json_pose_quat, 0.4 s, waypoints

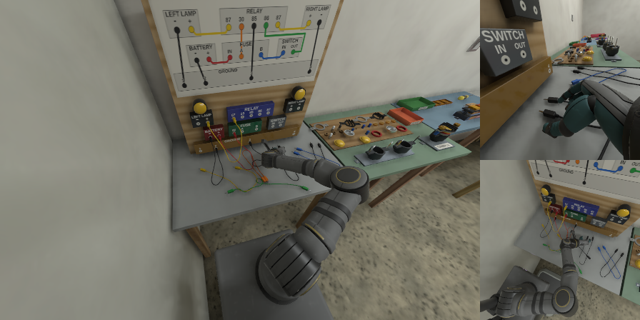R 589 -212 38, 77 -1 -64, -2 -100 0, 31, tips 13 10 104, 13 69 105, 5 37 62. Base. Head -15 48. Camera 16 138 669, 65 -17 -74, -26 -97 0
{"arm": {"position": [0.589, -0.212, 0.038], "rotation": [0.003, 0.906, -0.008, 0.423], "gripper": 0.031, "thumb": [0.013, 0.010, 0.104], "index": [0.013, 0.069, 0.105], "middle": [0.005, 0.037, 0.062]}, "base": [0.000, 0.000, 0.000], "head": [-0.260, 0.839]}

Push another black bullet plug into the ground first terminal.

{"arm": {"position": [0.598, -0.218, 0.033], "gripper": 0.022, "thumb": [0.013, 0.016, 0.104], "index": [0.013, 0.064, 0.105]}, "head": [-0.259, 0.839]}
